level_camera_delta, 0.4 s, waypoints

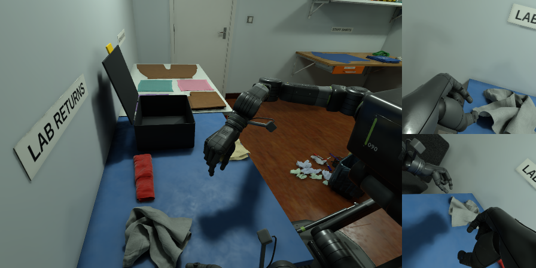R 75 440 492, -12 99 -12, -69 -17 -71, 25, tips 15 20 125, 15 74 125, 6 44 74, -10 41 66, -22 39 59. L -9 529 237, -68 51 54, 72 31 62, 8, tips 15 -31 124, 16 -63 125, 6 -44 75, -10 -40 66, -22 -39 60. Base. Camera 577, 3 53 84, 100 -5 0

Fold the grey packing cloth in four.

R500500501500500500501t500500500m500500500r500500500l500500500 L496505503t500500500i499500500m500500500r500500501l500500501 B500500500
